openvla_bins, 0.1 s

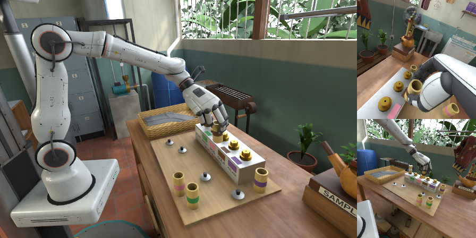R 159 29 781, 37 82 44, 46 24 -85, 33, tips 22 36 176, 34 90 178, 9 91 178, -14 60 79, -31 59 72. Base. Camera 568, -7 -91 -42

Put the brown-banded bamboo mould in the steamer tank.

143 123 125 128 128 128 34 128 128 128 128 128 128 128 128 128 128 128 128 128 128 128 128 128 128
